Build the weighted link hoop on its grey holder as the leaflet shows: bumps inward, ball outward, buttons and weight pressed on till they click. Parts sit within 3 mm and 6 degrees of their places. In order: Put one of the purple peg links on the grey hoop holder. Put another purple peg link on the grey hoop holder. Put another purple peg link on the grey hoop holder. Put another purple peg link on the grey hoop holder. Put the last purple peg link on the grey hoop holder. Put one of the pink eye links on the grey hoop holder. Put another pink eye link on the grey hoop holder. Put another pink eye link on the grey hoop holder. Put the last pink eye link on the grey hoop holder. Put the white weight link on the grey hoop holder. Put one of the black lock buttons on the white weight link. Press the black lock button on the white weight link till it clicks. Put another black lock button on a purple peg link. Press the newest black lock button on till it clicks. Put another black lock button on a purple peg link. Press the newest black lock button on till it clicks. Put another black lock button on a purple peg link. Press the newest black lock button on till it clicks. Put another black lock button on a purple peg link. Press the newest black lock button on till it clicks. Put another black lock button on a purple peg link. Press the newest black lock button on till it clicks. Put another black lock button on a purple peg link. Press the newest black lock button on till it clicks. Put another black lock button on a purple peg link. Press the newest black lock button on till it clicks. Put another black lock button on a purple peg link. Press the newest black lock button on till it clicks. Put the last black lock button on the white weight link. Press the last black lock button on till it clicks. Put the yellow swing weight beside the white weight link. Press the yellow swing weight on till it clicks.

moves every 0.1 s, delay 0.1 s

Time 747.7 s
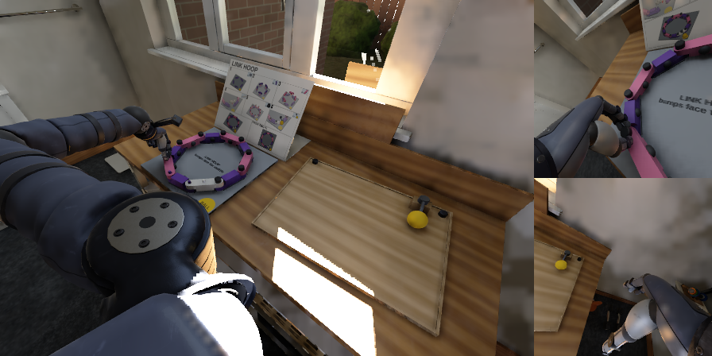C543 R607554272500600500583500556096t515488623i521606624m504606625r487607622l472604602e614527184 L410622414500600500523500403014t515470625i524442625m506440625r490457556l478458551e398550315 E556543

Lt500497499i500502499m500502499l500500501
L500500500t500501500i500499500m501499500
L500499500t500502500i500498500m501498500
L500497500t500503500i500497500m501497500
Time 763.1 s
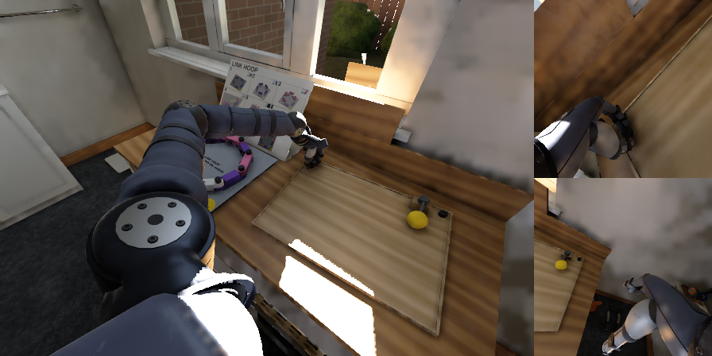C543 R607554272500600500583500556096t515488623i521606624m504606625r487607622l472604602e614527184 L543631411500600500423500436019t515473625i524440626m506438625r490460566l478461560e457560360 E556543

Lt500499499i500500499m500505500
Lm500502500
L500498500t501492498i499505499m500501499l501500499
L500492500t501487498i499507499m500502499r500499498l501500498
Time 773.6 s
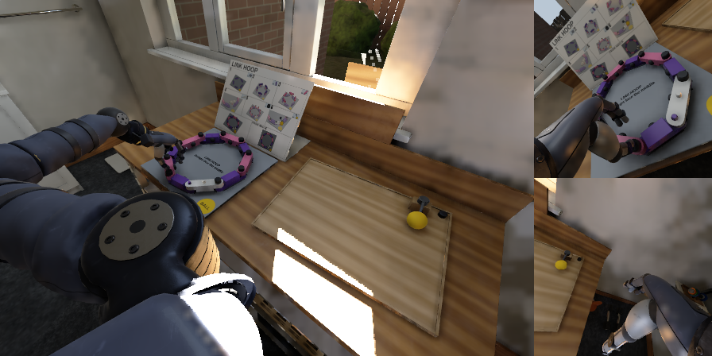C543 R607555272500600500583500556096t515488623i521606624m504606625r487607622l472604602e614527184 L422619397500600500441500419032t515477624i523431625m506430625r490461564l478460557e393557302 E556543

L499503499t500499500r500499502l501501502
hold
hold
Lt500499501
hold
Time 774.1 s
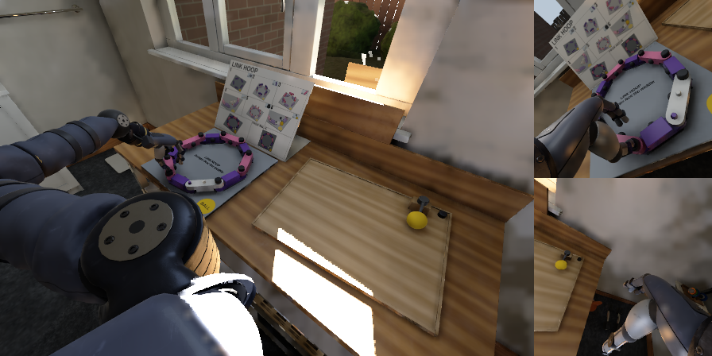C543 R607555272500600500583500556096t515488623i521606624m504606625r487607622l472604602e614527184 L422620397500600500442500419031t515477624i523431625m506430625r490460566l479460559e393557302 E556543

hold
hold
hold
L500504500
L500506500
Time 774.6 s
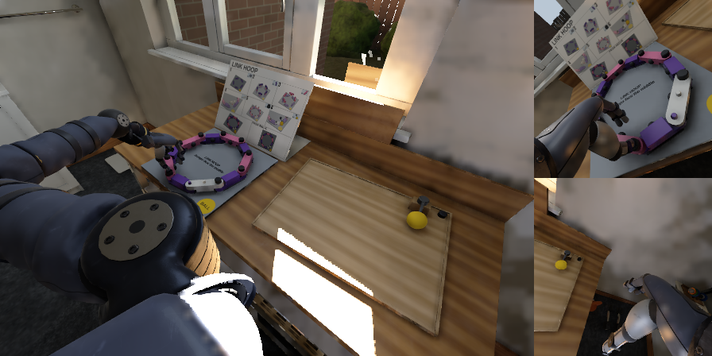C543 R607555272500600500583500556096t515488623i521606624m504606625r487607622l472604602e614527184 L422620397500600500442500419031t515476625i523431625m506430625r490460566l479460559e393557302 E556543

L500508500
L500509500t501499499
hold
hold
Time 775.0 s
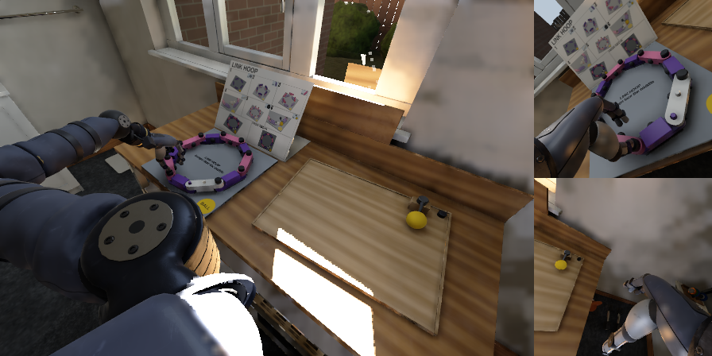C543 R607555272500600500583500556096t515488623i521606624m504606625r487607622l472604602e614527185 L422620397500600500442500419031t514476624i523431625m506430625r490460566l479460559e393558303 E556543

L499504501
L499501501t502499501
L500500500
hold
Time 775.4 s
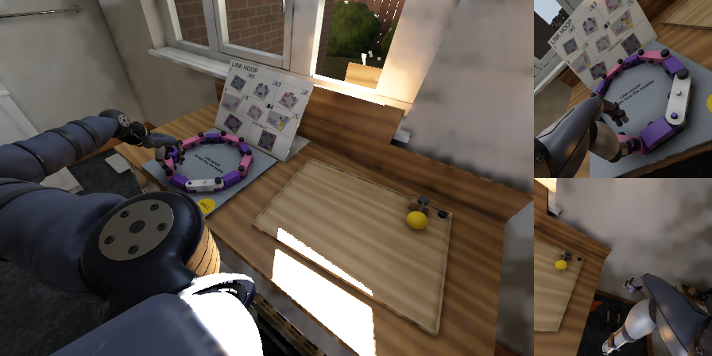C543 R607555272500600500583500555096t515488623i521606624m504606625r487607622l472604602e614527184 L422620397500600500441499419031t515477624i523431625m506430625r490460566l479460559e394557302 E556543

hold
L500501500
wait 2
L500498500t501500500
L499495499
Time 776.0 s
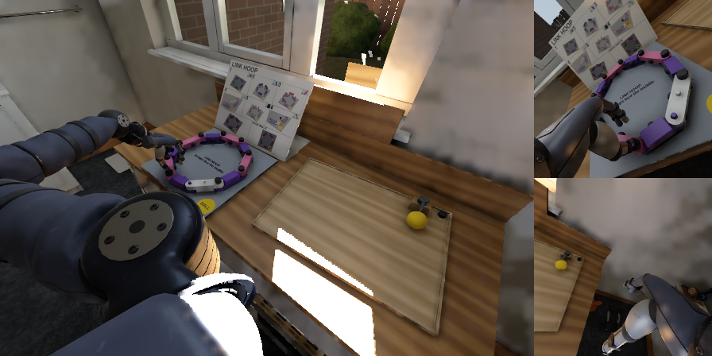C543 R607555272500600500583500555096t515488623i521606624m504606625r487607622l472604602e614527184 L422620397500600500441500419031t515476625i523431625m506430625r490460566l479460559e393557302 E556543

L495495491
L492498483500500499500t499500500
L493502486
L497507495
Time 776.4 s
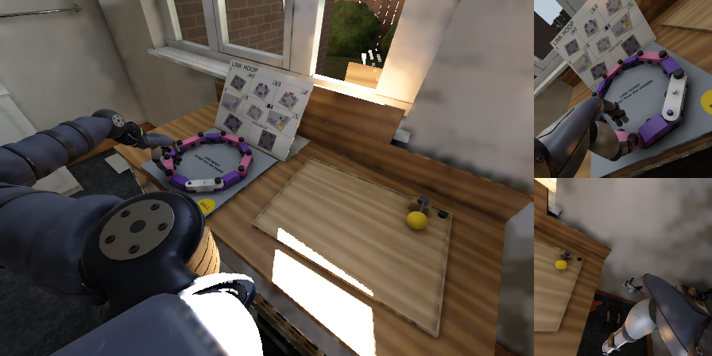C543 R607555272500600500583500556096t515488623i521606624m504606625r487607622l472604602e614527184 L420619392500600500442500419031t516476625i523431625m506430625r490460566l479460559e392557297 E556543

L500510500
L500511501
L500507500
hold
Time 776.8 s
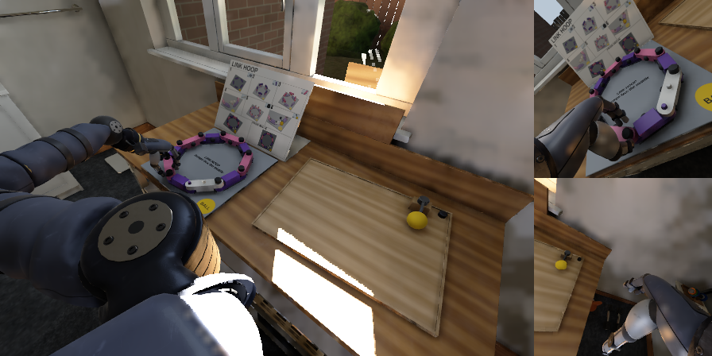C543 R607555272500600500583500556096t515488623i521606624m504606625r487607622l472604602e614527184 L419623392501600500441500419031t515476625i523431625m506430625r490460566l479460559e392559297 E556543

hold
hold
Lt500495500i501504500m500504500
L500501500i501505500m500505500
Lt500495500i500505500m500505500
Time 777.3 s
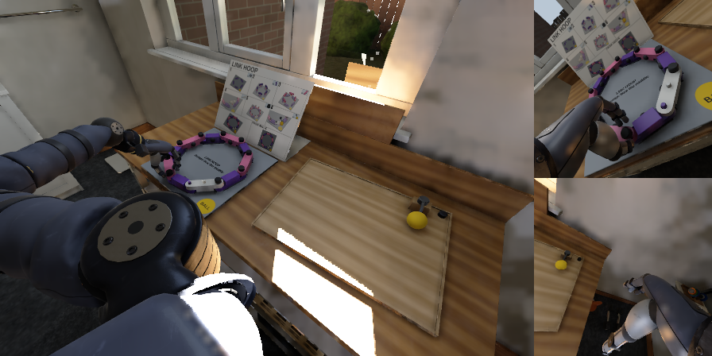C543 R607555272500600500583500556096t515488623i521606624m504606625r487607622l472604602e614527184 L419623392501600500441500419026t515473625i524433625m506432625r490460566l479460559e392559297 E556543

Lt500495500i500505500m500505500
Lt500495500i500505500m500505500
Lt500501500i500506500m500505500
Li500506500m500500499
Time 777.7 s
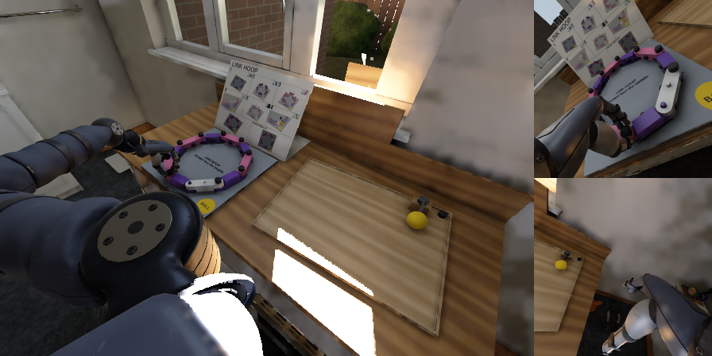C543 R607555272500600500583500555096t515488623i521606624m504606625r487607622l472604602e614527184 L419623392501600500441500419017t515470625i524439626m506438626r490460566l479460559e392559297 E556543

Li500506499m500499499
Lt500495499i500501499m500502499
Lt501490498i499502499m500505499r500500499l500500499
Lr500500497l500500497
Li499503499
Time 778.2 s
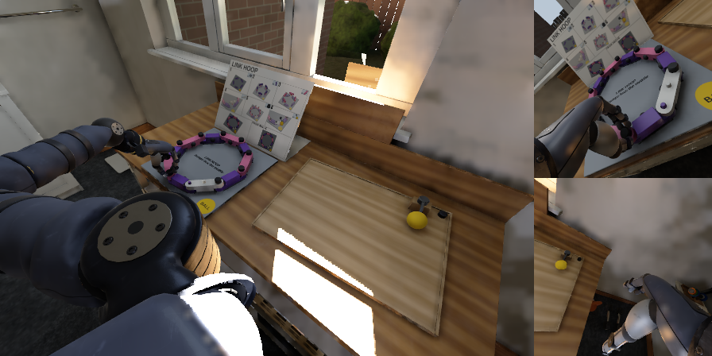C543 R607555272500600500583500555096t515488623i521606624m504606625r487607622l472604602e614527184 L419623392501600500441500419016t515471625i524442625m506439625r490460566l479460559e392559297 E556543

Lt500491498i499504499r500500497l500500498
Lt500490497m500505498r500500497l500500498
Ll501499498
L500498500r500500497l501499498
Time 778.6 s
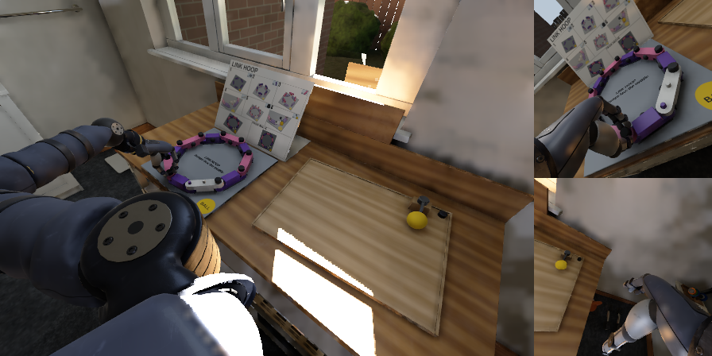C543 R607555272500600500583500555096t515488623i521606624m504606625r487607622l472604602e614527184 L419623392501600500441500419014t515470625i524442626m507439625r491460561l479460555e392559297 E556543

L500497500
Lt500491498r499499497l500500498
hold
hold
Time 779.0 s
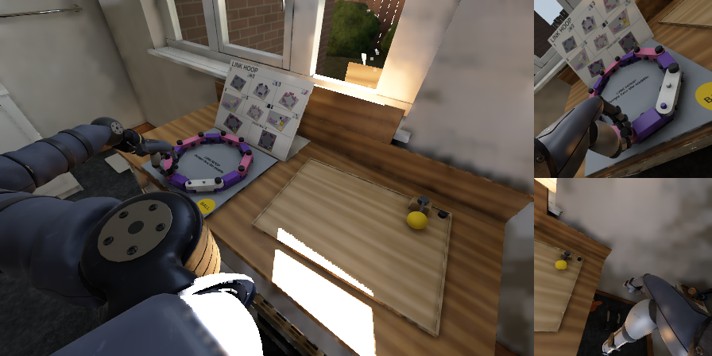C543 R607555272500600500583500555096t515488623i521606624m504606625r487607622l472604602e614527184 L419622392501600500441500419015t515470624i524442626m507438625r490460559l479459553e392559297 E556543

Lm499506498r500499499l500499499
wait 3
L500501499t500495499i500502499m500503499
L500502499t501500500i500499500m501500500
L500500500t500501500i500498500m500498500
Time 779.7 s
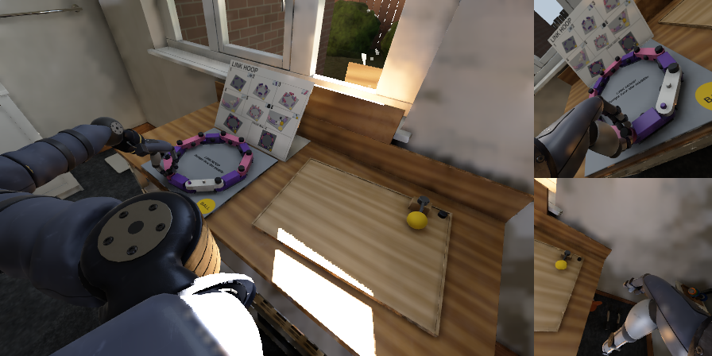C543 R607555272500600500583500556096t515488623i521606624m504606625r487607622l472604602e614527184 L419623392501600500441500419015t515470625i524443626m506439626r490458557l478458552e392559297 E556543

L500496500t500503500i500497500m500497500
L500489500t500504500i500496500m499496500
L503483499t500507500i500489500m500493500r500500502l500501502
L519485496t500510500i500485500m500489500r500500504l500502503e499492498
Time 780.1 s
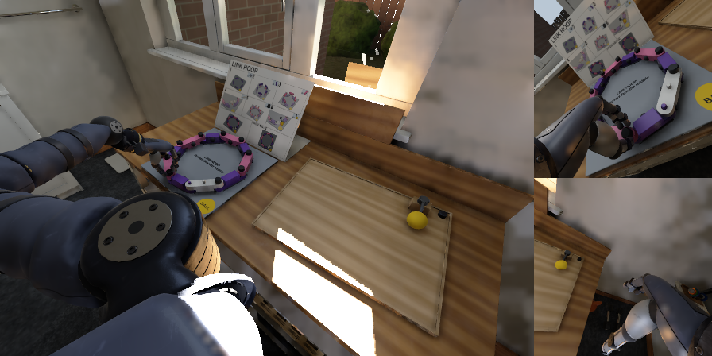C543 R607555272500600500583500556096t515488623i521606624m504606625r487607622l472604602e614527184 L419620392501600500442501419023t515474625i524438626m506434626r490458557l478458552e392557297 E556543

L537491492500501500500t500507500r500501503l500501502
L552497490500502500500r500501506l501502503
L559499489500502500500l501502503
L562500488500502500500r500500504
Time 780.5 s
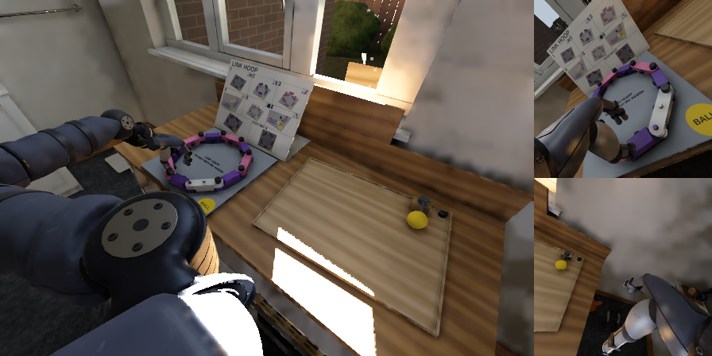C543 R607554272500600500583500555096t515488623i521606624m504606625r487607622l472604602e614527184 L433616389501600500440500420043t515482625i524425626m506425626r490459562l478460555e392553297 E556543

L562500488r500500502l500500502e506488520
L562500488500502500500e509494526
L562500488e511498530
L562500488500501499500l500499501e513504532
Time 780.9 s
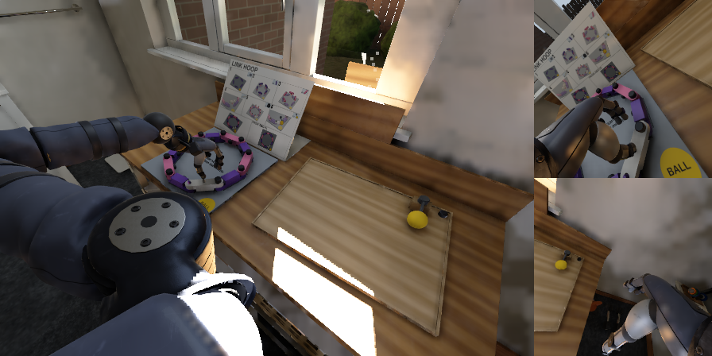C543 R607554272500600500583500555096t515488623i521606624m504606625r487607622l472604602e614527184 L463616383500600500438500422044t515483625i524424626m506424626r490460566l479462558e396547309 E556543

L562500489500502499500
L562500488
L562499488500501500500
L562499488500501500500
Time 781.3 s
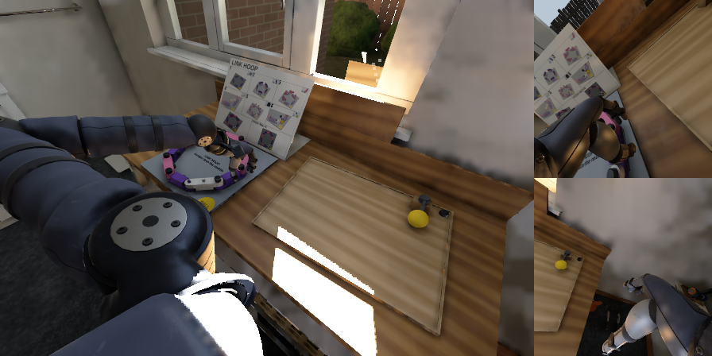C543 R607553272500600500583500556096t515488623i521606624m504606625r487607622l472604602e614526184 L486615379500600500436500423044t515483625i524424626m506424626r490460566l478461559e402548321 E556543

L562500489500502500500
L562500488
L562500488500502499500
L562499488
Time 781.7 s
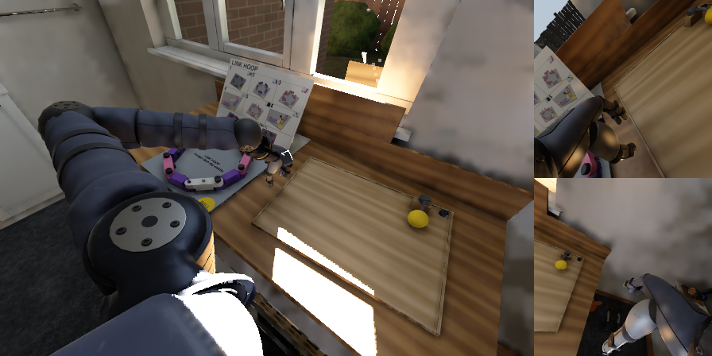C543 R607553272500600500583500555096t515488623i521606624m504606625r487607622l472604602e614526184 L516615373500600500434500424044t515483625i524424626m506424626r490460566l478461559e423553345 E556543

L561500488500502500500e557503536
L561500488e560501531
L562500488501502500500e562500525
L562500488
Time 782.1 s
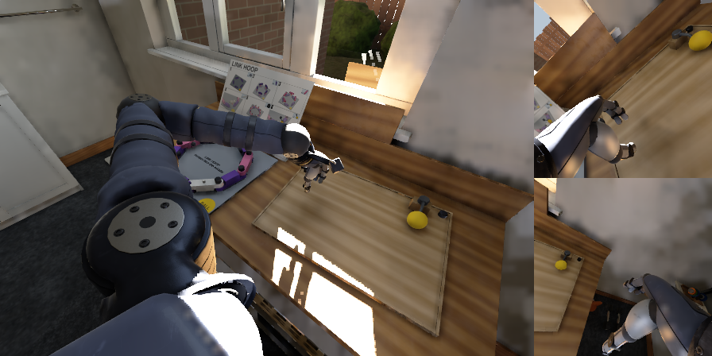C543 R607555272500600500583500555096t515488623i521606624m504606625r487607622l472604602e614527184 L542616367500600500433500426044t515483625i524424626m506424626r490460566l478461559e449555358 E556543

L561499488500502500500
L561500488
L561500488500502499500
L562500488e560500498
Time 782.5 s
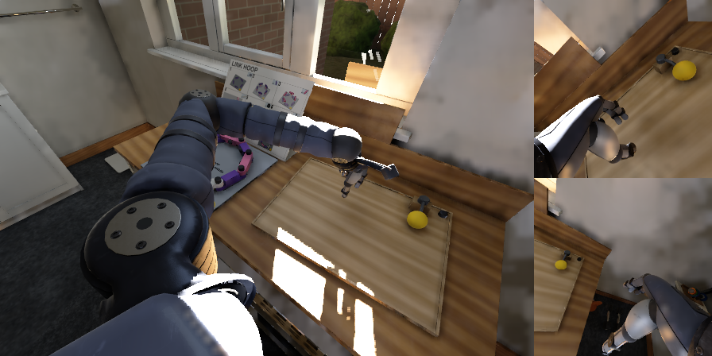C543 R607554272500600500583500555096t515488623i521606624m504606625r487607622l472604602e614527184 L565616363499600500431499428044t515483625i524424626m506424626r490460566l478461559e469556361 E556543

L562499488500502500500
L562499488501502500500
L561499488
L561500488500502499500
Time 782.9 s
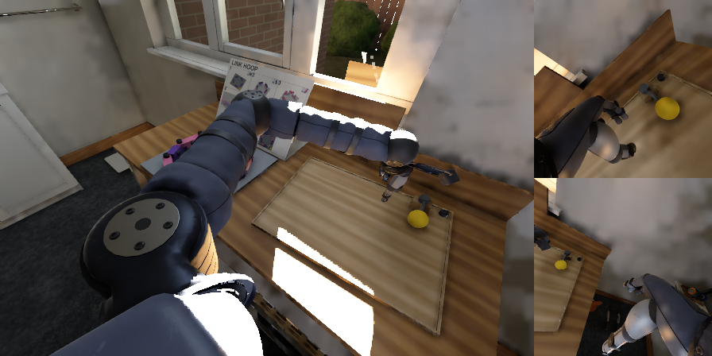C543 R607553272500600500583500556096t515488623i521606624m504606625r487607622l472604602e613526184 L595615357499600500429499430044t515483625i524424626m506424626r490460566l478461559e502556356 E556543

L561500488500502499500
L560506489e555505467
L556512489501501499500
L537518493
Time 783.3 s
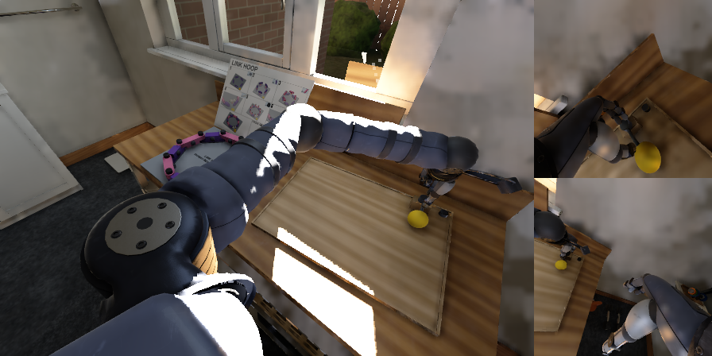C543 R607554272500600500583500555096t515488623i521606624m504606625r487607622l472604602e614527184 L621617352499600499427499431044t515483625i524424626m506424626r490460566l478461559e525559342 E556543

L517520497501501499500
L505513502
hold
hold
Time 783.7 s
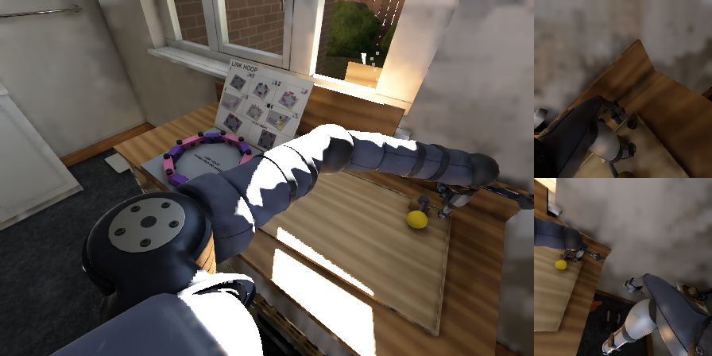C543 R607554272500600500583500555096t515488623i521606624m504606625r487607622l472604602e614527184 L628624350500600500427500432044t515483625i524424626m506424626r490460566l478461559e530563337 E556543

L499501500500500500500
L499501500
hold
hold
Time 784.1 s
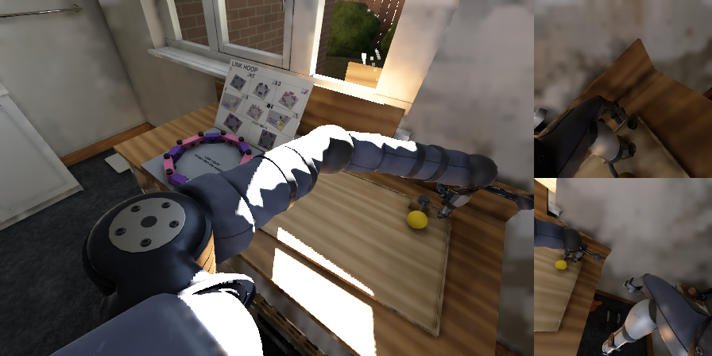C543 R607554272500600500583500556096t515488623i521606624m504606625r487607622l472604602e614527184 L628624350500600500426500432044t515483625i524424626m506424626r490460566l478461559e530563338 E556543

L500507500
L499514500
L499514500
L499508500
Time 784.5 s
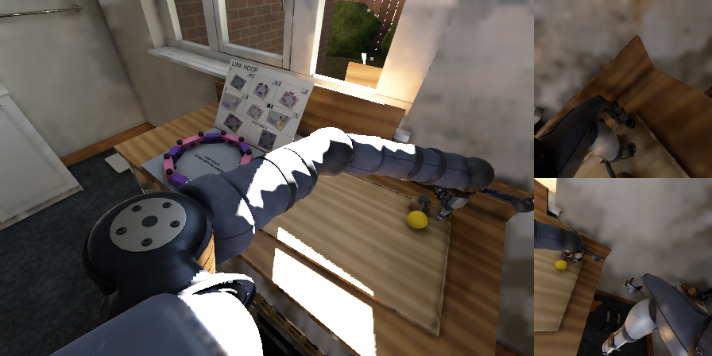C543 R607554272500600500583500555096t515488623i521606624m504606625r487607622l472604602e614527184 L628627350500600500427500432044t515483625i524424626m506424626r490460566l478461559e530565337 E556543

L497504498
L493503496
L491503495
L490503495i499502500
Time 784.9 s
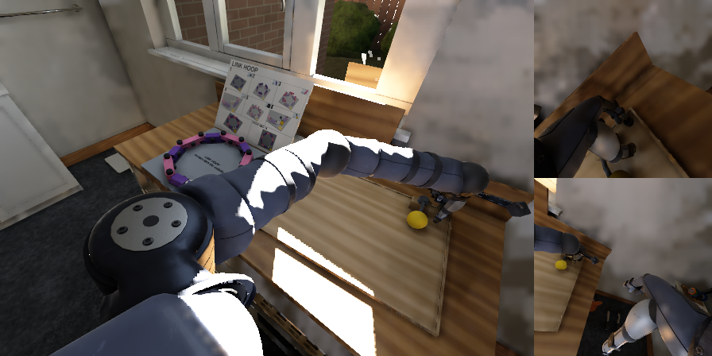C543 R607554272500600500583500556096t515488623i521606624m504606625r487607622l472604602e614527184 L626628350501600500427501432044t515483625i524422626m506424626r490460566l478461559e528566339 E556543

L490503495i499503500
L490503495e494497506
L494501496i500504500
L497497499
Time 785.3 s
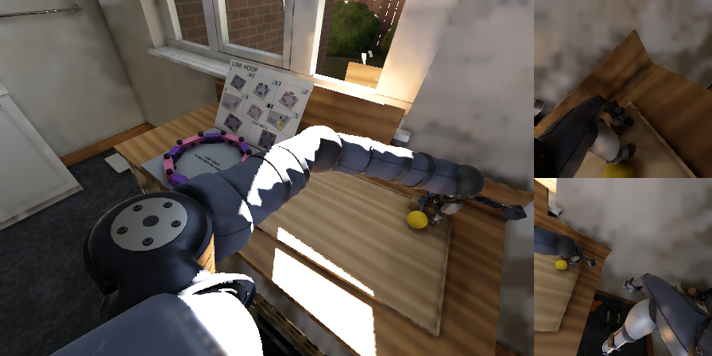C543 R607554272500600500583500556096t515488623i521606624m504606625r487607622l472604602e614527184 L623628348501600501427501432044t515483625i524423626m506424626r490460566l478461559e526565341 E556543

L499489499i500503499
L500482500i500500499
L500486500i500498500
hold
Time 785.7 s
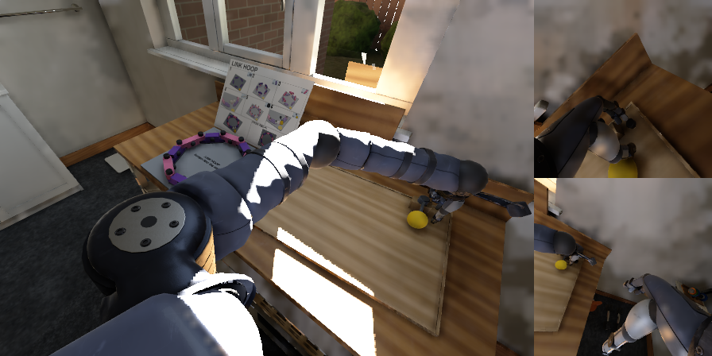C543 R607554272500600500583500555096t515488623i521606624m504606625r487607622l472604602e614527184 L622623347500600500427500432043t515483625i524426625m506424626r490460566l478461559e525562342 E556543

hold
hold
hold
hold
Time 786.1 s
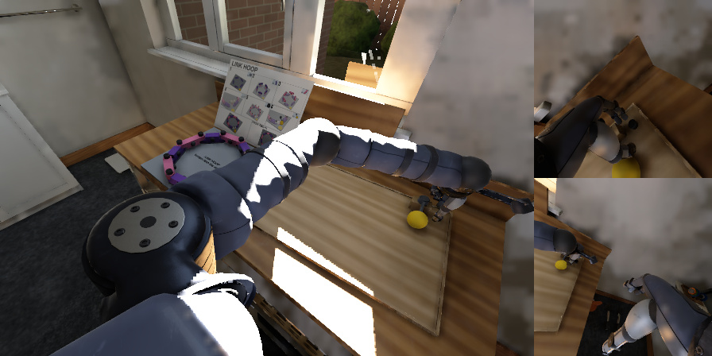C543 R607554272500600500583500556096t515488623i521606624m504606625r487607622l472604602e614527184 L622623347500600500427500432044t515483625i524424625m506424626r490460566l478461559e525562342 E556543

L502501501500503500500
L505503502500508500500
L509506504500513500500
L511507505500516500500
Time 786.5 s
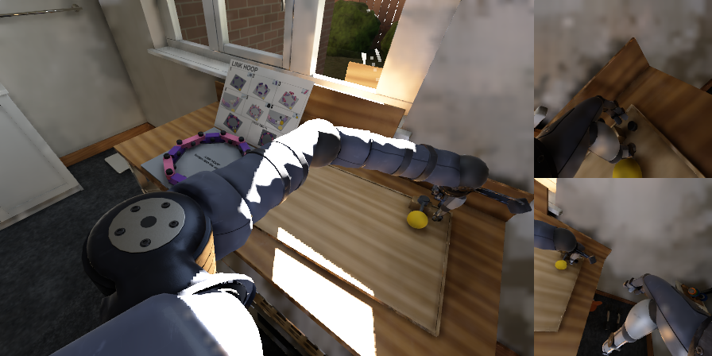C543 R607554272500600500583500556096t515488623i521606624m504606625r487607622l472604602e614527184 L624624348500600500421500438044t515483625i524424625m506424626r490460566l478461559e525562342 E556543

L510505505500514500500
L507503504500510499500
L503502502500505499500
hold
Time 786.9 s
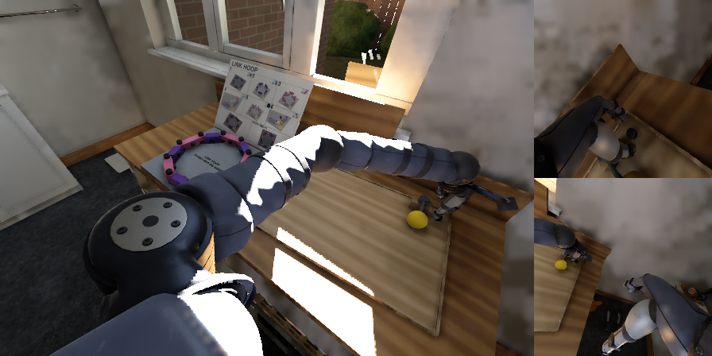C543 R607554272500600500583500555096t515488623i521606624m504606625r487607622l472604602e614527184 L628626350500600500412500453044t515483625i524424625m506424626r490460566l478461559e526565341 E556543

hold
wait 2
L499507500t500494500i500505500m500506500
L499514500
L499514500t500494500i500505500m500506500
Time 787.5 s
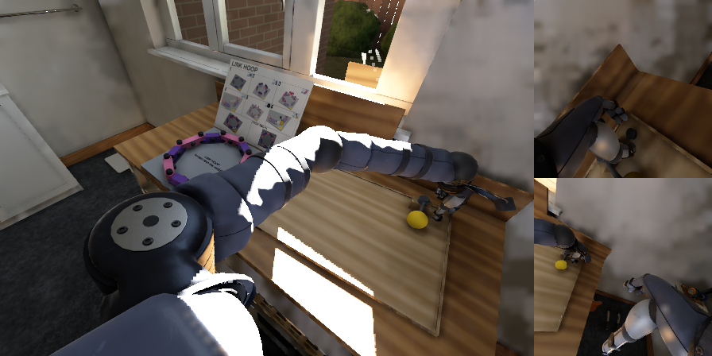C543 R607554272500600500583500556096t515488623i521606624m504606625r487607622l472604602e614527184 L627628350500600500411500454038t515480625i524427625m506428626r490460566l478461559e526567340 E556543

L500508500t500494499i500505500m500506499e501500499
L500504500t500494499i500505500m500506499
Lt500495500i500505500m500505500
L500501500t500496500i500505500m500504500
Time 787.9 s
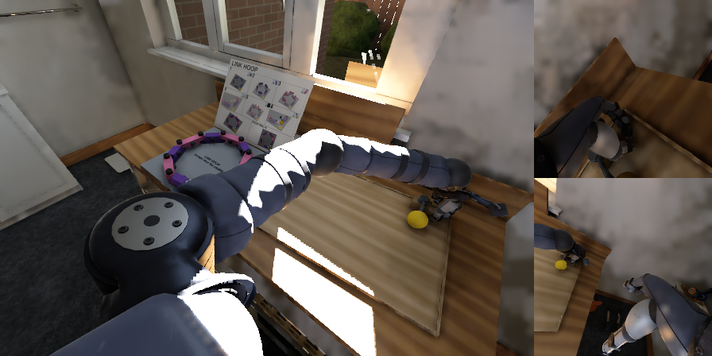C543 R607554272500600500583500555096t515488623i521606624m504606625r487607622l472604602e614527184 L627631350500600500411500454026t515474624i524433625m506434625r490460566l478461559e527567340 E556543

Lt500496500i500505500m500504500
Lt500495500i500505500m500505500
Lt500494500i500505500m500505500
Lt500497499i500501500m501500500
